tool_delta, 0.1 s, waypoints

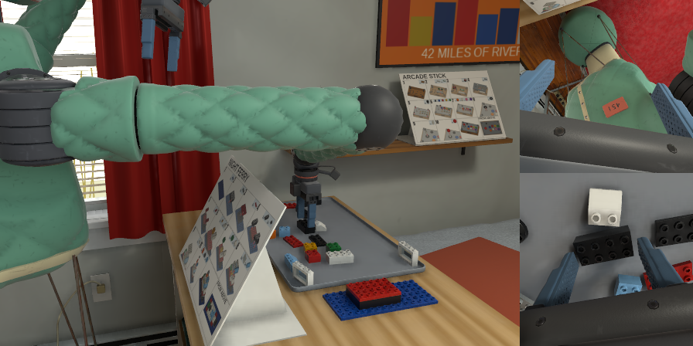R 127 495 1287, 0 100 0, 30 0 -95, 67. L -206 26 992, -9 97 -24, -21 -26 -94, 110. Base. Camera 1336, 0 27 96, 100 2 0

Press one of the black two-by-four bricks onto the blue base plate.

R501498505500500499460 L500497500500501500500 B500499500
